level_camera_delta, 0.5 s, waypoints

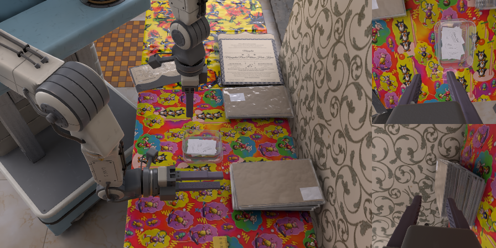R 69 728 373, 100 7 6, -7 100 0, 39. L 7 695 575, 0 100 0, 1 0 -100, 40. Camera 832, 0 80 60, 100 0 0

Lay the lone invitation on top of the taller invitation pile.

R451475498500499513501 L500500500500501500500
